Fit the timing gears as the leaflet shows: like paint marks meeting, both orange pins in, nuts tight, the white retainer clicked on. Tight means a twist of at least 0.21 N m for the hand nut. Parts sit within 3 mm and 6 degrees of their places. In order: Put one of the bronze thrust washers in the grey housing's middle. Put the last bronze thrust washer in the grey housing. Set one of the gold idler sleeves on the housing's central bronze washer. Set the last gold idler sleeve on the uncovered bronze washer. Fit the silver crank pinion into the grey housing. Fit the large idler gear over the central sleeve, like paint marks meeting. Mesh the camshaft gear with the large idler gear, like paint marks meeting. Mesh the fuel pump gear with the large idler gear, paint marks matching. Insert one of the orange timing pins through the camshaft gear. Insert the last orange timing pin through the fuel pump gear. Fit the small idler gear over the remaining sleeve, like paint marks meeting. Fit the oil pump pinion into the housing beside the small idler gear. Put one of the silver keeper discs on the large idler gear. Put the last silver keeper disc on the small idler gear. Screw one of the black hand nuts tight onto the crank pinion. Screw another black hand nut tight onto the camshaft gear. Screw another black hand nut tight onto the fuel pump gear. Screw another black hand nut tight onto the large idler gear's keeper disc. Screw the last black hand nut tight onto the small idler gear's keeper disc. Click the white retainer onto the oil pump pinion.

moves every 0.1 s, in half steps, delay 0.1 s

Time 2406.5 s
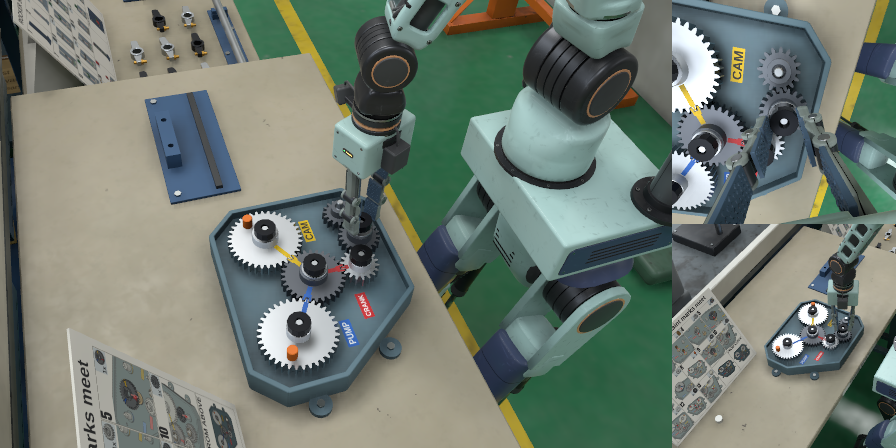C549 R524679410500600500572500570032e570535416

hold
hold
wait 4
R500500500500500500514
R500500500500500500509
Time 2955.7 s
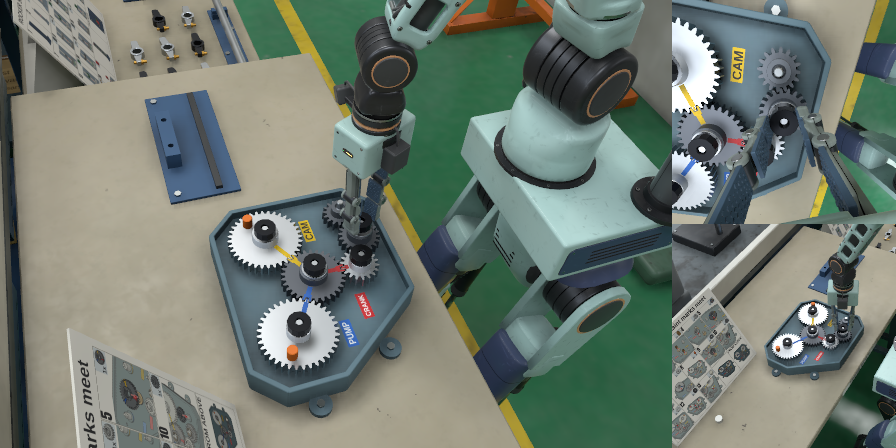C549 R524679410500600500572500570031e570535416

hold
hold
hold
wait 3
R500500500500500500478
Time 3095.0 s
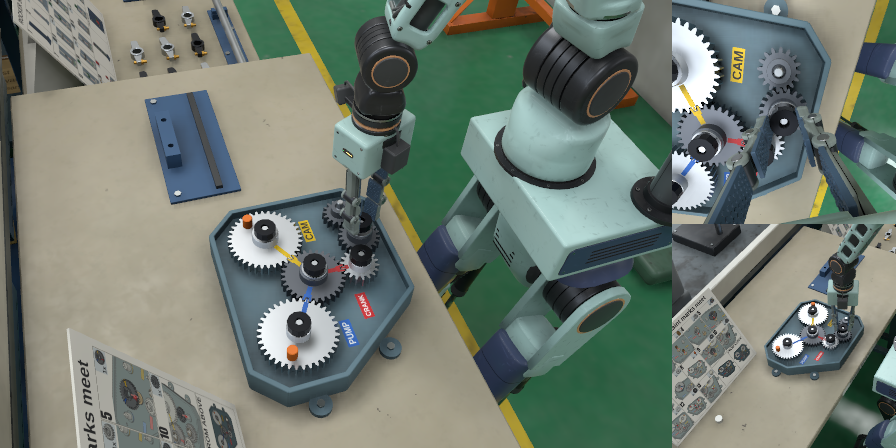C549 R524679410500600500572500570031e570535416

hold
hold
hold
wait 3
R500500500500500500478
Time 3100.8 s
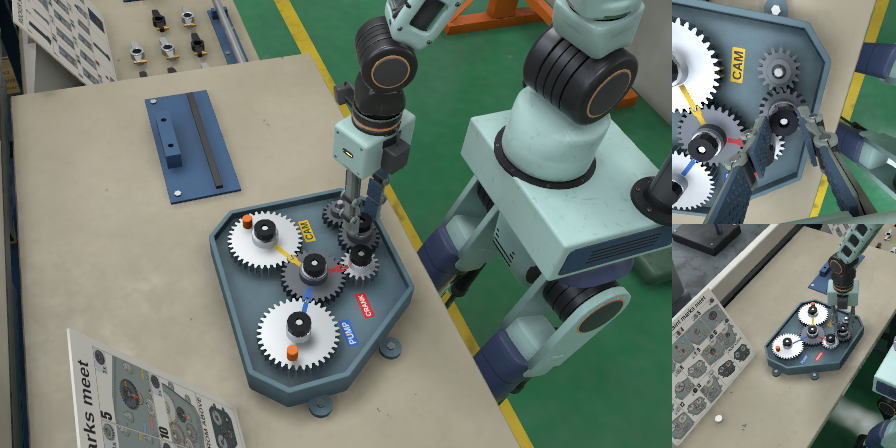C549 R524679410500600500572500570038e570535416

hold
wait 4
R500500500500500500478
hold
hold
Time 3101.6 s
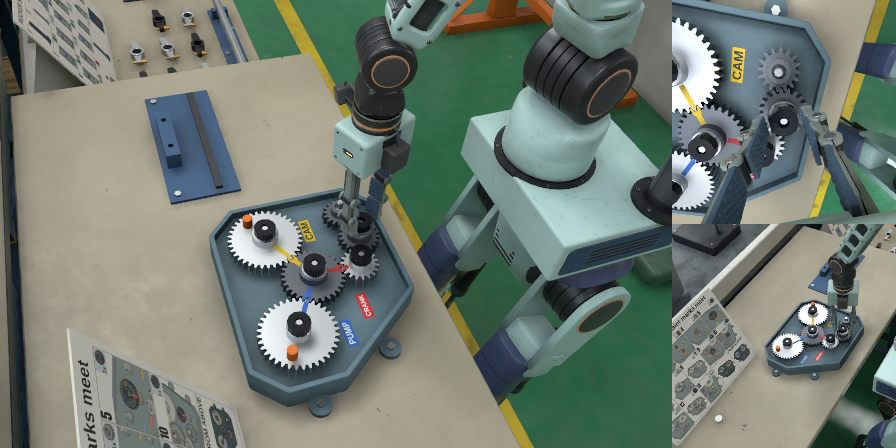C549 R524679410500600500572500570039e570535416

hold
hold
hold
hold
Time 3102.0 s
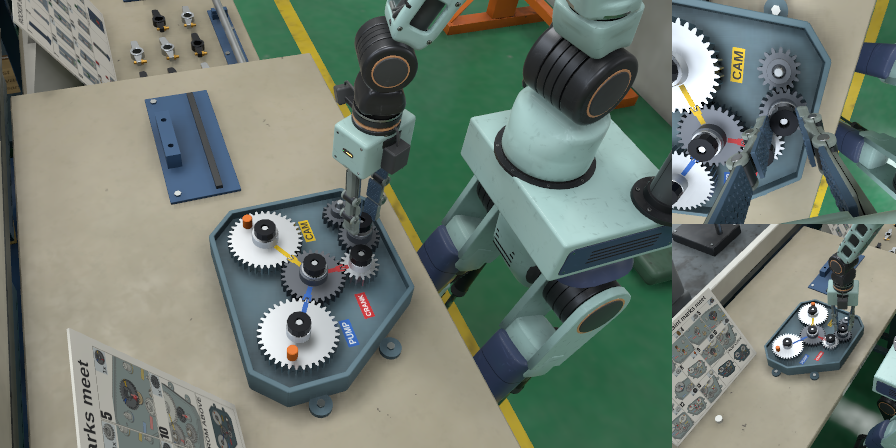C549 R524679410500600500572500570031e570535416

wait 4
R500500500500500500515
R500500500500500500509
hold
hold
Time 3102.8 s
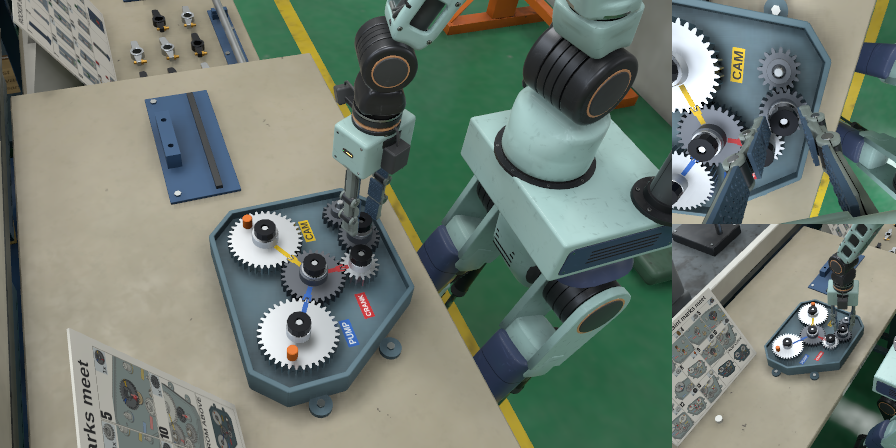C549 R524679410500600500572500570041e570535416

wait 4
R500500500500500500478
hold
hold
hold
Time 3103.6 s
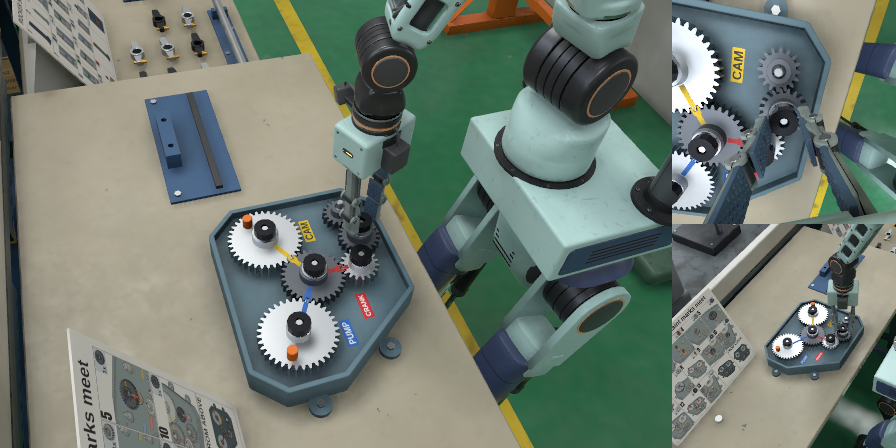C549 R524679410500600500572500570032e570535416

hold
hold
hold
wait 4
R500500500500500500515
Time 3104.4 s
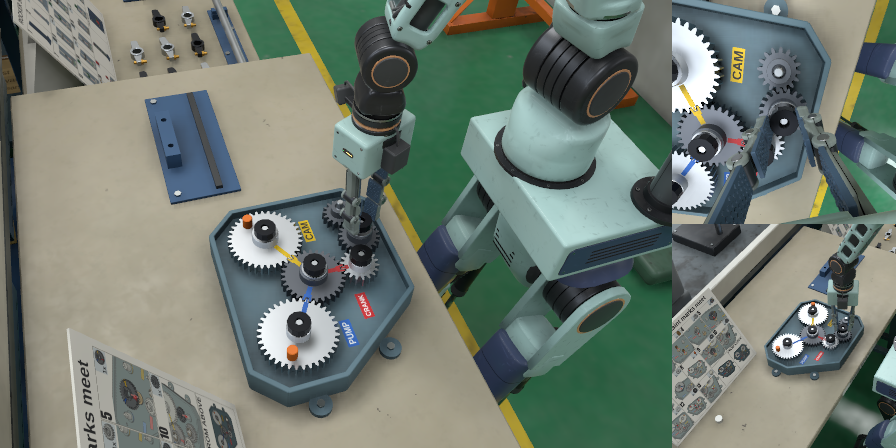C549 R524679410500600500572500570031e570535416

R500500500500500500509
hold
hold
hold
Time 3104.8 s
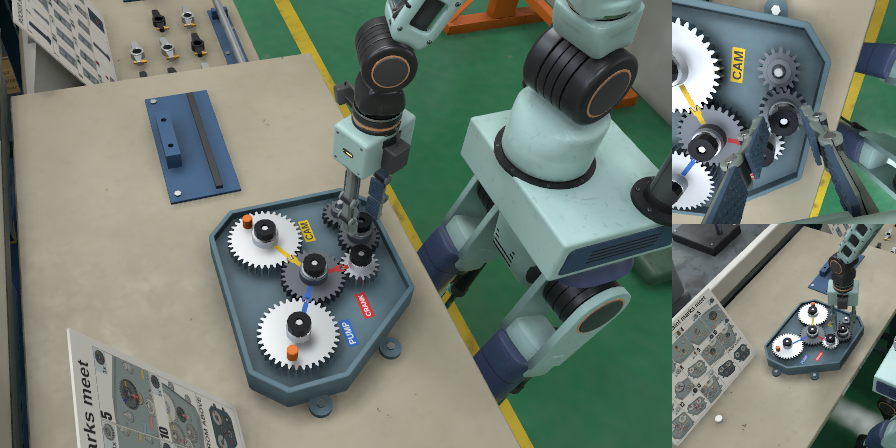C549 R524679410500600500572500570041e570535416

hold
hold
hold
R500500500500500500478
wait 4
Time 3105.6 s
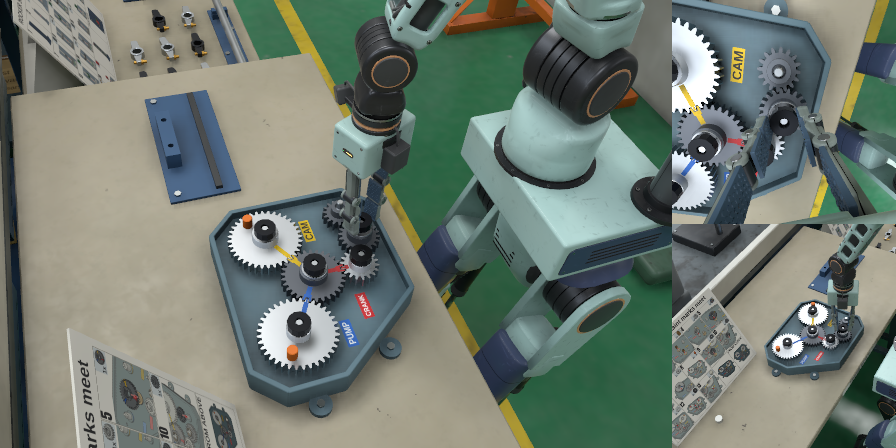C549 R524679410500600500572500570032e570535416

hold
hold
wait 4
R500500500500500500515
R500500500500500500509
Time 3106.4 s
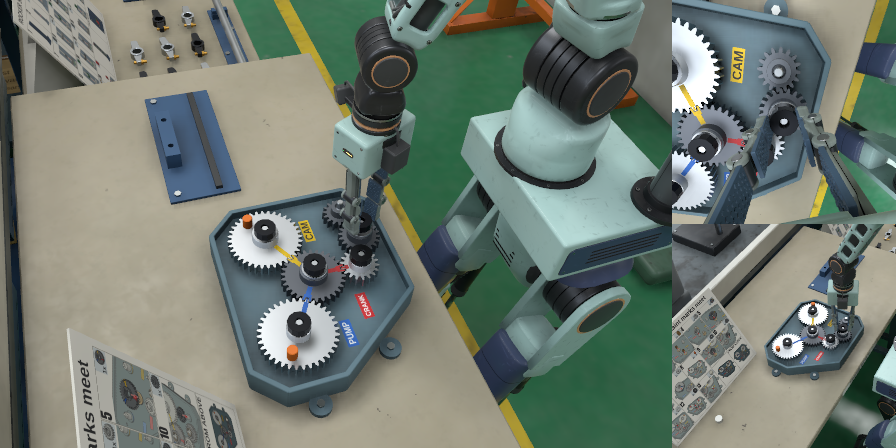C549 R524679410500600500572500570031e570535416

hold
hold
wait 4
R500500500500500500478
hold
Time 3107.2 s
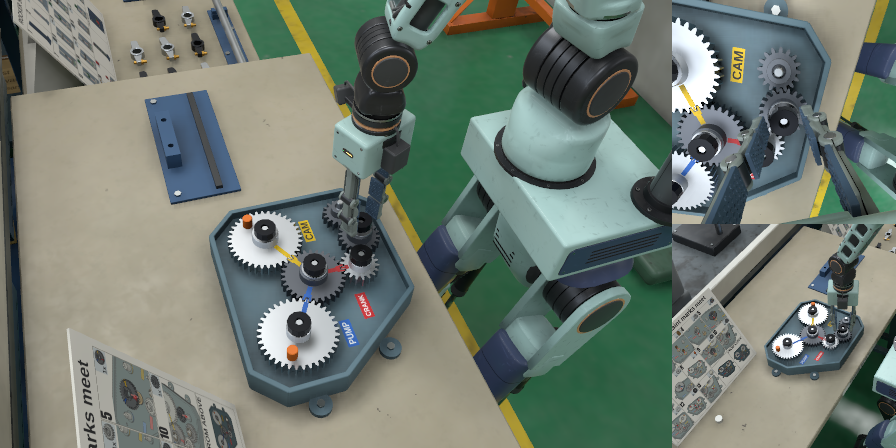C549 R524679410500600500572500570040e570535416

hold
hold
hold
hold
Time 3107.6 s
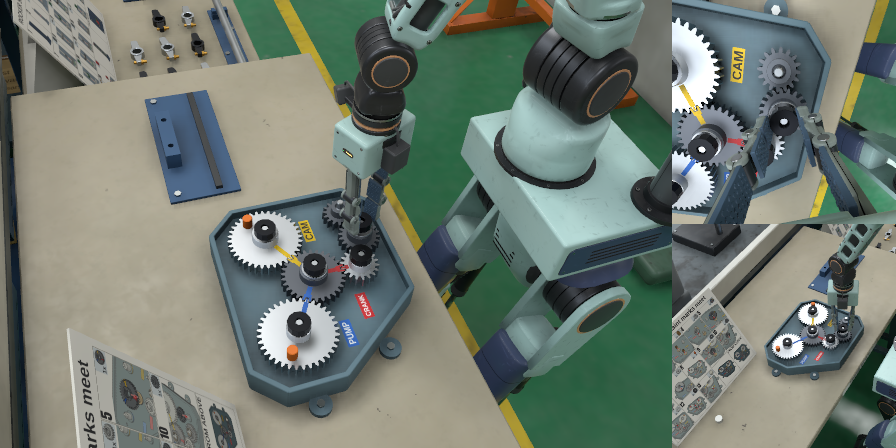C549 R524679410500600500572500570032e570535416

hold
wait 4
R500500500500500500514
R500500500500500500509
hold
